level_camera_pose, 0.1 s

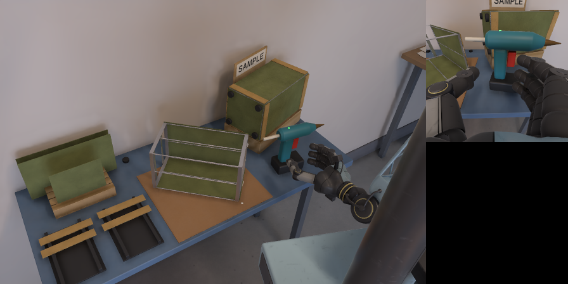R 318 863 919, -50 14 86, 87 5 50, 68, tips 0 -47 176, 30 45 178, 0 45 178, -30 45 178. Base. Camera 986, 2 65 76, 100 -3 0
R580716480450514586587505550068t500500500i500500500m500500500r500500500 B500500500

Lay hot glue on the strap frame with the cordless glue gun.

R580721481464509593593501536068
